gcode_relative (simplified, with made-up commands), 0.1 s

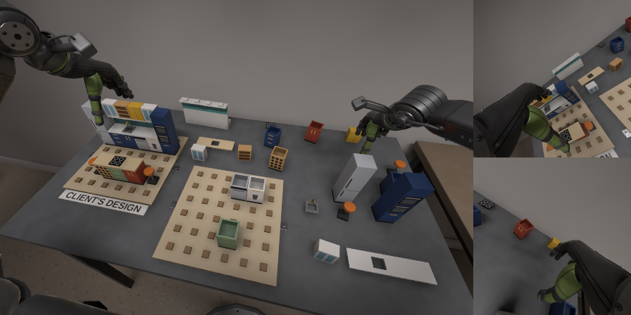R 635 -261 151, 1 1 -100, 99 -11 1, 75, tips 15 2 124, 24 92 126, 6 92 125, -10 40 66, -21 39 60. L 462 397 296, -1 0 -100, -100 -1 1, 96, tips 15 12 123, 21 -106 124, 4 -106 125, -13 -107 122, -28 -104 102. Base. Head 12 47. Camera 102 18 578, 66 14 -73, 21 -98 0

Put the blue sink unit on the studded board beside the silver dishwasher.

T1 G91 G1 X-8.6 Y-22.3 Z1.0 A0.0 B-0.1 C-0.3 S74.8
